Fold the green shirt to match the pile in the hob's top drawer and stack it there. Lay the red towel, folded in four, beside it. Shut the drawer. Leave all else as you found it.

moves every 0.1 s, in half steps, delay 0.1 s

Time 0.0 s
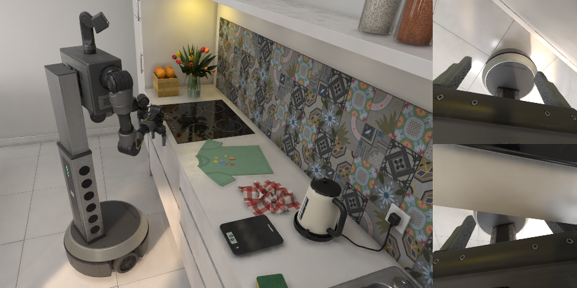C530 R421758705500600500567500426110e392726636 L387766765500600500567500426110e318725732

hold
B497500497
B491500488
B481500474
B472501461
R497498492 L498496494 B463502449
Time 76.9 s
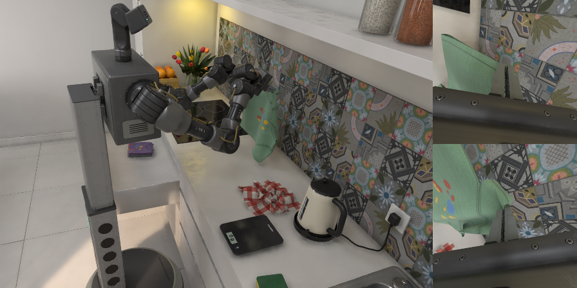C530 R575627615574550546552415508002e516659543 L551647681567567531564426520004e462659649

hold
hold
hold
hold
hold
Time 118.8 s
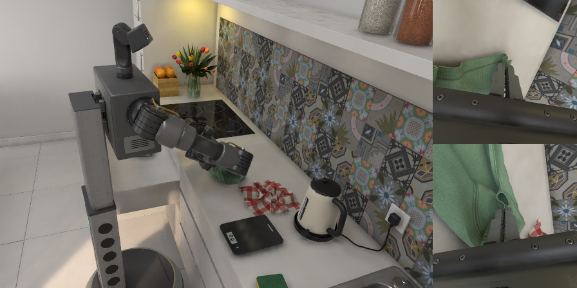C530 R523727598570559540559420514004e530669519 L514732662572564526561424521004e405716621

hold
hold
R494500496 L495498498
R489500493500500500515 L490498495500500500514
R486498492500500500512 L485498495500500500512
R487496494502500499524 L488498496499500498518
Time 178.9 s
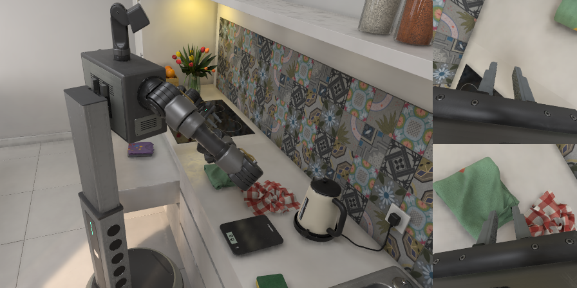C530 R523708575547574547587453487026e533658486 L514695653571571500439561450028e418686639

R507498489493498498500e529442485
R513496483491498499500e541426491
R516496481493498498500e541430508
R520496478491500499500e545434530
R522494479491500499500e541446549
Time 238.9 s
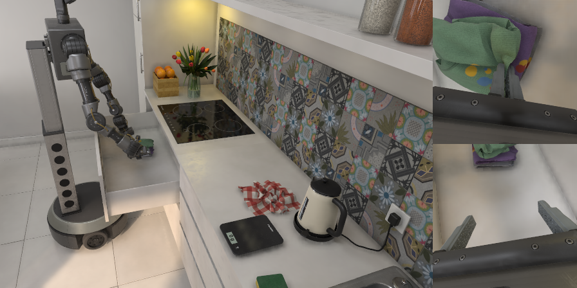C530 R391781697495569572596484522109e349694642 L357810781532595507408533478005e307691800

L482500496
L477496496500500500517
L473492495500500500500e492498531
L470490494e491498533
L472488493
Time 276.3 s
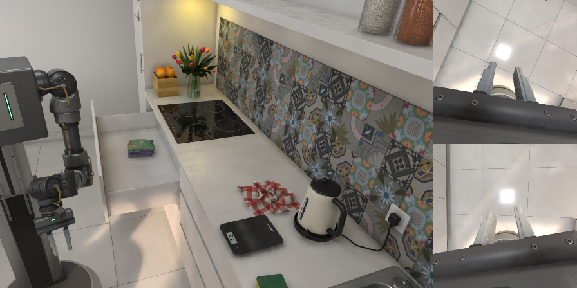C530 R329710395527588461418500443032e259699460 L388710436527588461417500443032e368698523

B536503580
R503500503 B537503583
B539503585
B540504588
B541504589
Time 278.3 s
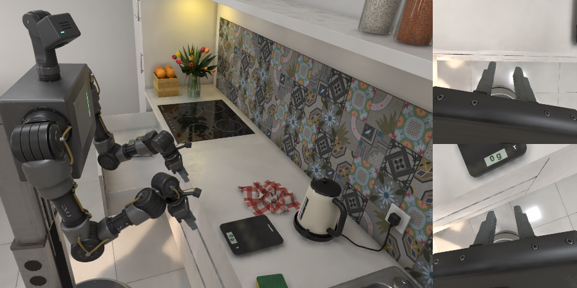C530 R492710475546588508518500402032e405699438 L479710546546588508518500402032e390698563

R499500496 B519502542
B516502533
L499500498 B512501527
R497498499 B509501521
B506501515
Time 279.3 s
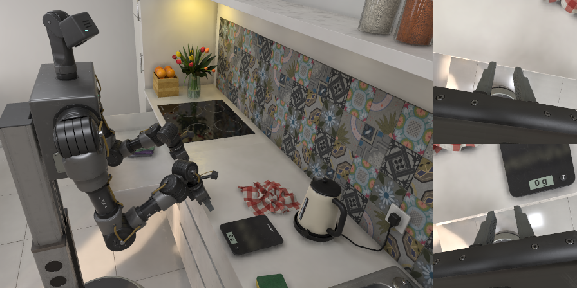C530 R506710499545588516534500406032e428700451 L482709568545588516533500406032e392698572

B555500492
B554500491
B546500492
B531500494
B515500493
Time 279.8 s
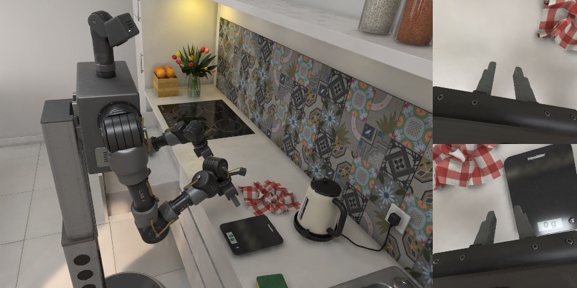C530 R533711509544588516534500406032e452699459 L509711577544589516533500406032e416698580

hold
hold
hold
hold
hold
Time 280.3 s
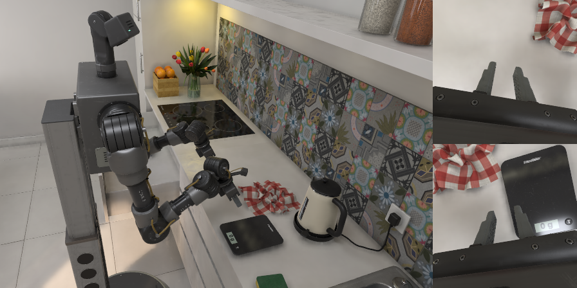C530 R533710507545588515532500405032e455699460 L510710575545588515532500405032e421698581

hold
hold
hold
hold
hold
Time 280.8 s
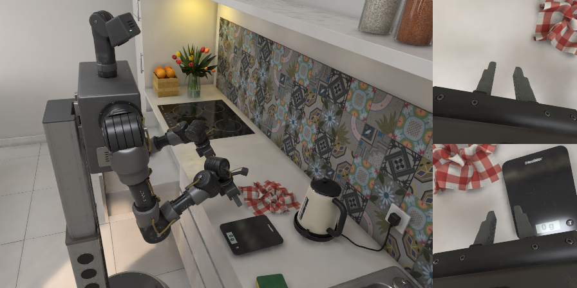C530 R533710507545588515533500406032e455699460 L510710576544588515532500405032e421698581

B501500500
B510500500
B525500499
B538500496
B543499494
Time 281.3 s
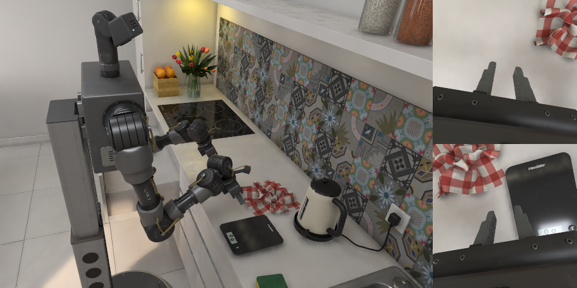C530 R538710510545588516534500406032e460699462 L514709579545588516533500406032e424698583

B537499494
B523499496
hold
hold
hold
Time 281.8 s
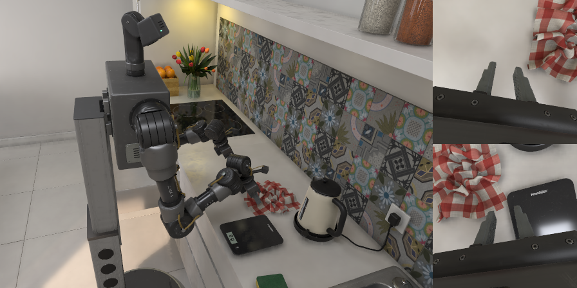C530 R553711513544588515532500405032e473699466 L530711582544589515532500405032e439698588

hold
hold
hold
hold
hold
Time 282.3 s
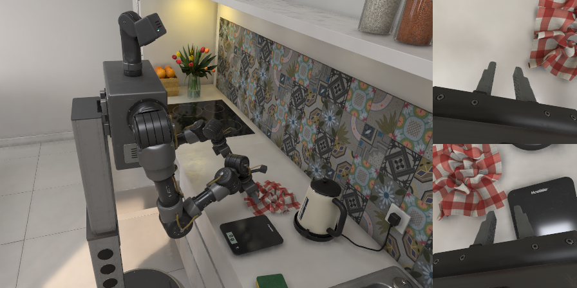C530 R552711514544588515533500405032e473700466 L529711582544589515532500405032e439698588

hold
hold
B500500500
Le499500509
Le498498524
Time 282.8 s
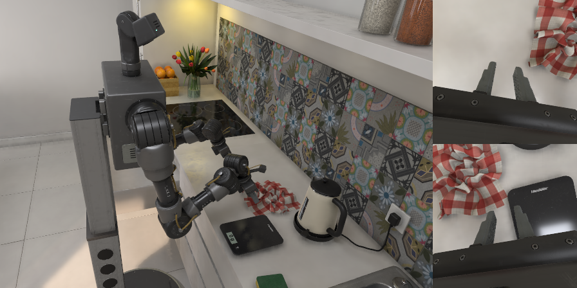C530 R551711514545588515533500405032e473699466 L528711582544588515532500405032e439698588

Le498498535
Le499496539
R501502502501500502496 L502502499500500500497e503496531
R507508506498500505500 L510510492498500505507e512494510
R510518511497500510500 L519518482497500510500e525494487
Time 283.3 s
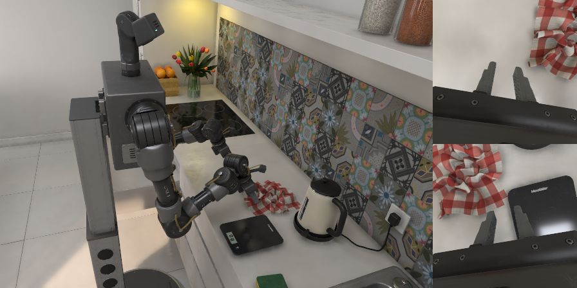C530 R551711514544588516533500406032e473700467 L528711582544588515532500405031e439697595

R516526515494500513500 L528526471495500515500
R520532518495500517500 L534532464495500517500
R522534520494500519500 L539534462494500517500
R521534522494500519500 L540534464494498517500
R519532523492500518500 L538532465492498518500
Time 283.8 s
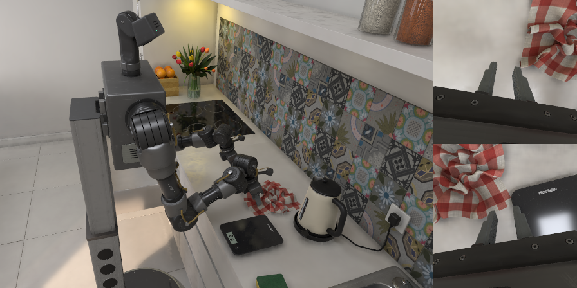C530 R555718518532594511533500405028e478698473 L536718575533594511532500405029e447695589

R519530523494500517500 L534532466494500519500
R518528519494500517500 L532528467494500517500
R516526515495500515500 L529526470495500515500
R513520512496498512500 L523520476495500510500
R508514510498500507500 L513514484498500507500
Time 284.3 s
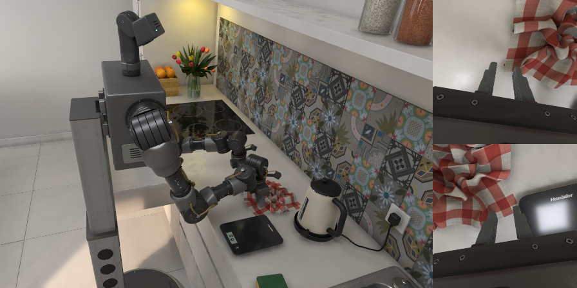C530 R560725523519598506533500406028e487694480 L544725567518598506533500406029e459690580

R502506506500500504500
L501500497
hold
L500500500
L500502500498500501491
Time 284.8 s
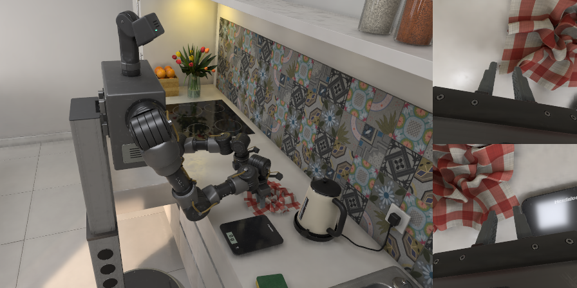C530 R560726524516599506533500406028e489693482 L545726565516598506533500406029e462688579

R502502499 L499502498498498501500
R500504500 L499500498500494500500
R500508500 L499500496500492500500
R497512499 L500502496500488500500
R499514498 L499504492500486500500
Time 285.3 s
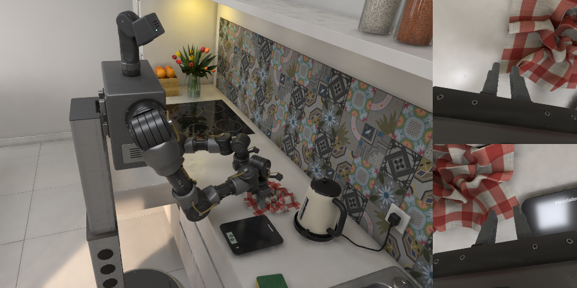C530 R561727524516599506533500406028e489693481 L545726565516599506537500407020e463688579

R500516500 L500504494501486502500
R500514500 L500504494499486503500
R498514501499500498500 L500506496498488501500
R498514501 L499508496500488500500
R500516500 L499510498500486500500
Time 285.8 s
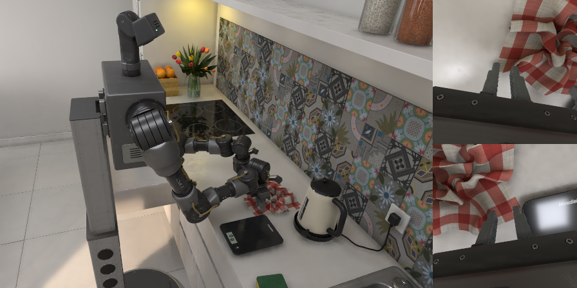C530 R560731524517598505533500406028e489693479 L545728563514599507547500412020e464687578

R499514498 L499510498500486500500
R500514500 L499512498498486501500
R500514500 L499518498500488500500
R500514500 L499522498500490500500
R500514500 L500526500
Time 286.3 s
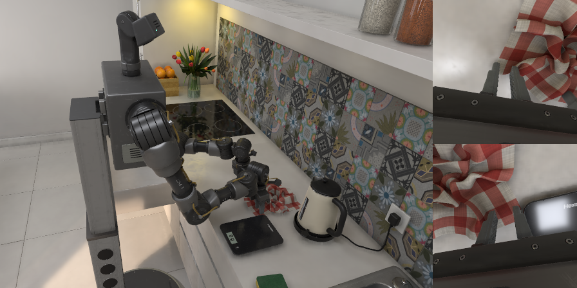C530 R561735523517598505533499406028e489693478 L545731563513599509557500418020e464687579

R498512501 L500528500
R500510500 L497528499
R500508500 L499522498
L500514500
hold
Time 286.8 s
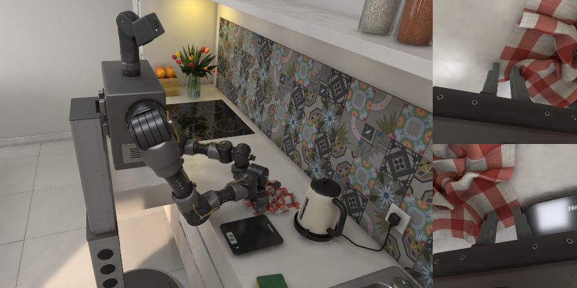C530 R560737524517598505533499406028e489694477 L545737563513599509558500418020e463688579

hold
L500504500
hold
R500502500
R500504500
L500506500
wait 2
R502506499
R502508499
hold
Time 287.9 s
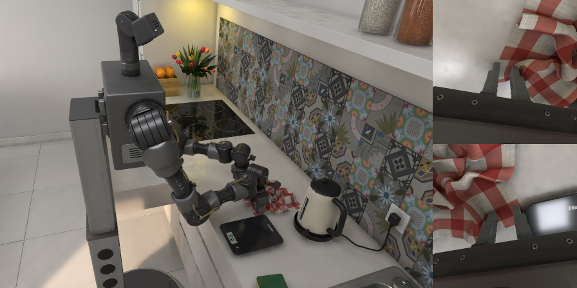C530 R560737524517598505533499406028e489694476 L545737563513599509558499418020e463688579

R500508500500500500490 L500506500501500502494
R500508500500500500490
hold
hold
R502508499501500502494 L501506502500500500496
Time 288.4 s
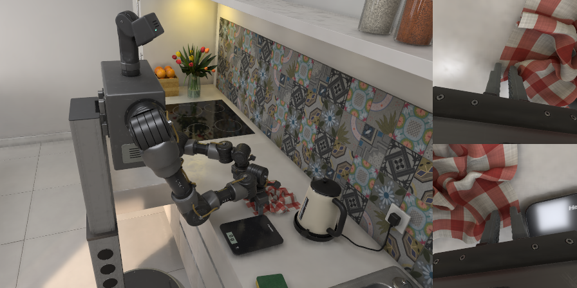C530 R560737524517598506533499406018e489694476 L545737563513599509558500419014e464687579

hold
hold
hold
R500508500500500500494 L499506503501500502497
L499506503501500502497
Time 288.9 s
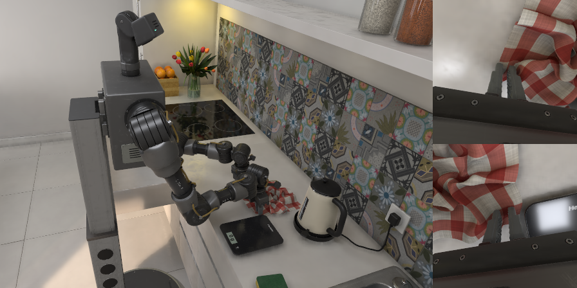C530 R560737523517598506533500406007e489694477 L545737563513599509558499419005e463688579

R500508500500500500503
hold
R500508500500500500495 L499506503501500502495
hold
hold
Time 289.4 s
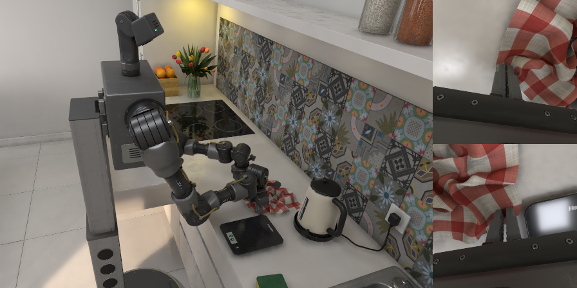C530 R560737523517598506533500406005e489694476 L545737563513599509558500419002e463688579

hold
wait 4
R500496500500500496500 L501496504502504495500
R501482502503500490500 L504482505507508489500
R501462504506500483500 L505462509511512483500
R503446508509500478500 L502444512514516480500
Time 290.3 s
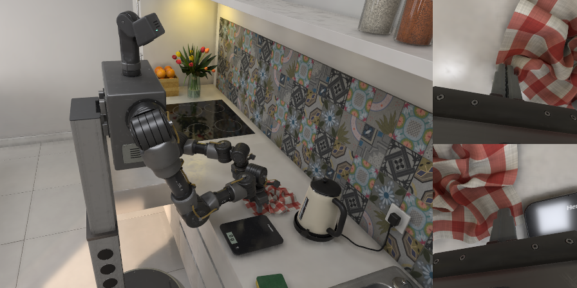C530 R561735524521597507533500406000e488694475 L546735563518598511555499417002e462688581

R503436509508500476500 L502436518514518475500
R509430514510500475500 L504432528514518474500
R513428519510500475500 L511428541512518474500
R518428521508500476500 L513428546511518477500
R520424525507500474500 L514424550512518474500
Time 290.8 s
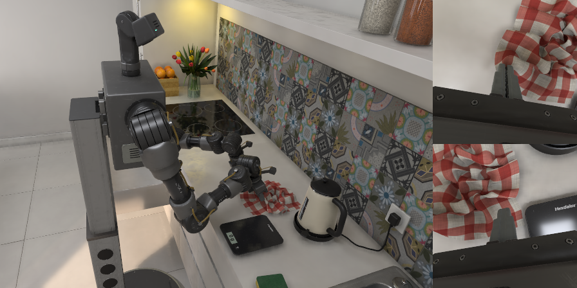C530 R562719527541590514533500406000e488695469 L547719570539590517543499409002e459689593

R522422524510500475500 L514424548512516474500
R519424523510500475500 L512424545512512474500
R517426523509500478500 L513426540509506478500
R518426521507500478500 L515424539509502478500
R518426521508500480500 L516426537508500480500
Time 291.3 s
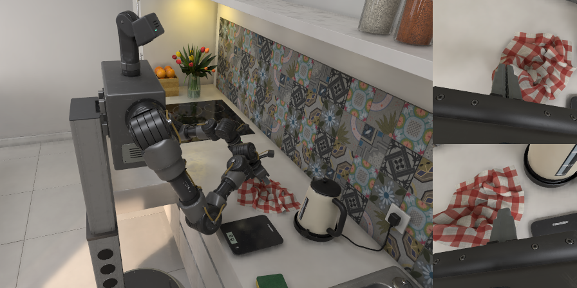C530 R567701532558579520533500406000e498691462 L550700581558579520533500406002e457687607

R518430521508500480500 L514430533508500480500
R518436519506498483500 L513436529506500483500
R514450516504498488500 L510448522503500486500
R509464512503500490500 L506464517503500490500
R505480507502500495500 L503480509
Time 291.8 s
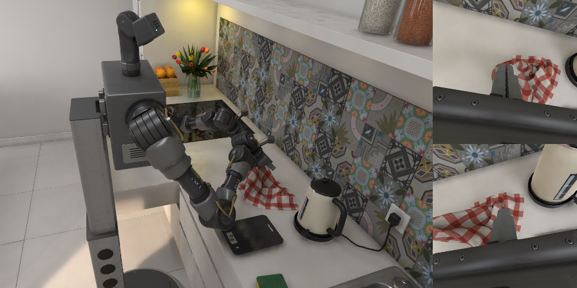C530 R571685537568569524533500406000e510685460 L553685588569568524533500406002e460682617

R503492501
hold
hold
hold
hold
